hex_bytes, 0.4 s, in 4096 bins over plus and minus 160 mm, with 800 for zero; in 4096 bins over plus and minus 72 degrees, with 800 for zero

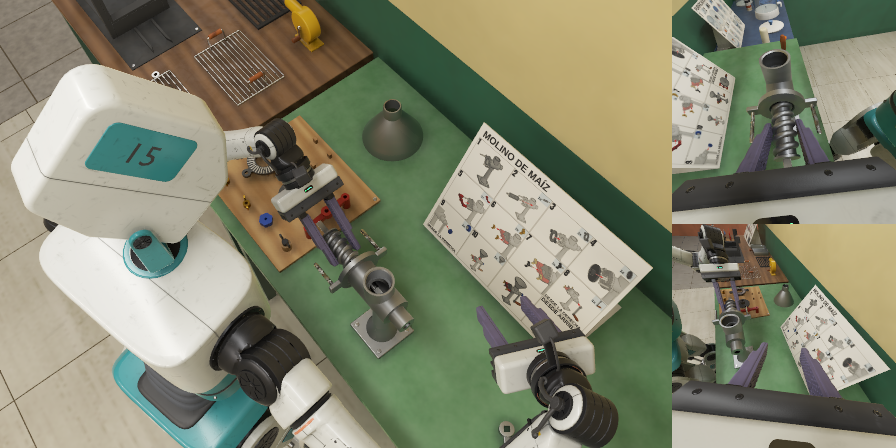R 184 940 343, -16 64 75, 98 0 21, 60. L -81 1094 533, 43 71 -56, -80 0 -61, 43. Base. Camera 2096, -8 88 48, 100 9 0

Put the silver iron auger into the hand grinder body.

80080080080080080087F85C807857800800800BD5800800800
